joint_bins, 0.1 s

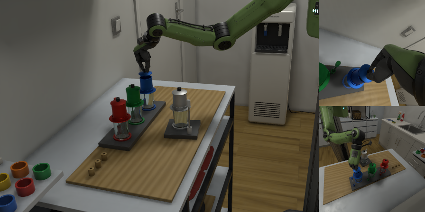R joints 28 40 82 -102 60, 499 -537 209, -11 -2 -99, 19 -98 0, 3, tips 15 33 124, 16 58 125, 6 44 65, -10 42 58. Torso joints 845. Base. Camera 1107 775 709, -41 -81 -42, -88 48 -6

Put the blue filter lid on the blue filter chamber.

128 128 127 129 128 0 128 128 128 128 128 128 128 128 128 128 128 128 128 128 128 128
